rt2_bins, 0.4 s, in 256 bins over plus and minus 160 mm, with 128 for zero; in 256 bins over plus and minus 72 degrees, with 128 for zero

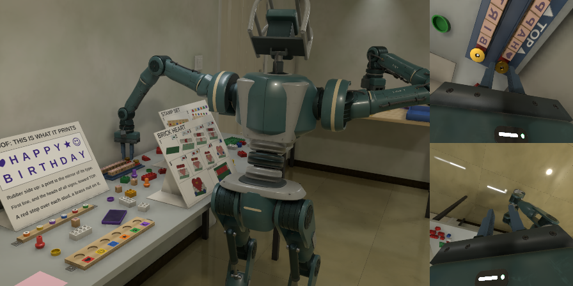R 339 -300 345, 1 1 -100, -88 -48 -1, 31. L 96 723 44, 0 1 -100, -22 98 1, 28. Base. Camera -1398 -423 633, 87 41 -27, 43 -90 2

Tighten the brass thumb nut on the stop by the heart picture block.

0 128 128 128 128 128 128 183 127 125 128 127 129 48 203 128 128 128
